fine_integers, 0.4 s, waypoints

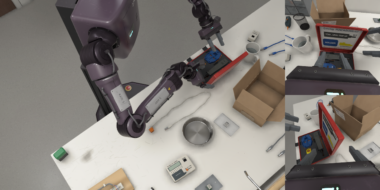R 475 25 888, 60 39 -69, 54 -84 -1, 110. L 499 202 914, 57 -42 -71, -61 -79 -2, 45. Base. Camera 475 -755 2151, -20 42 -88, 96 27 -9
47473,2526,88798,-25909,-7486,-10989,10986,49946,20187,91414,25606,-8817,10725,4506,0,0,0

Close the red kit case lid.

48729,3999,88779,-25917,-7434,-11052,10986,50123,20077,91325,25540,-8912,10687,4506,0,2,-3
